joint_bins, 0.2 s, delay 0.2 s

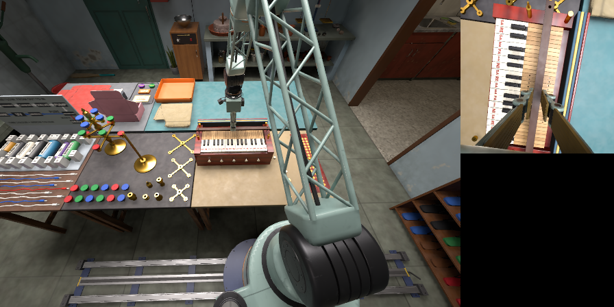R joints 4 54 103 0 24 -78, 807 -52 207, -1 0 -100, 97 -26 -1, 21. Torso joints 340. Base. Camera 50 189 1000, 56 -17 -81, -28 -96 0

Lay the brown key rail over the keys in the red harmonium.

128 128 128 128 128 128 15 128 128 128 128
